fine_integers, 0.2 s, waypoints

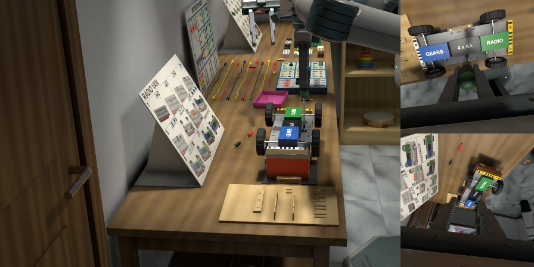R 544 -192 316, 0 66 -75, -100 0 0, 52. L 449 75 246, -1 0 -100, -23 -97 0, 29. Base. Camera 718 1789 760, 3 -93 -36, -100 -1 -6
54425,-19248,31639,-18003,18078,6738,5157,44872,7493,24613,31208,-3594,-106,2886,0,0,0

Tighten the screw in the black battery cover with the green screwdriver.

54431,-19198,31644,-18021,18094,6644,5157,44822,7718,24236,28027,-14160,-109,1879,9,-13,-7
